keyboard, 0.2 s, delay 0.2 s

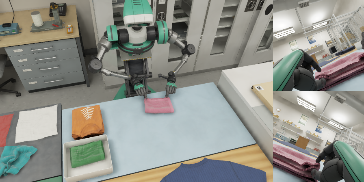R 63 1237 1145, 38 53 -76, 4 -83 -56, 9, tips 15 30 125, 15 64 126, 7 43 74, -10 41 65, -21 39 60. L 222 1240 1160, -26 54 -80, -4 82 57, 9, tips 15 -30 125, 15 -64 126, 7 -43 73, -10 -40 65, -22 -39 58. Base. Camera 2077, 0 71 70, 100 1 0

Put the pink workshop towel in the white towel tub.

R> w3 z3 thumb 0 -2 0 index 0 3 0 L> r1 w2 z3 thumb 0 3 1 index 0 -2 0
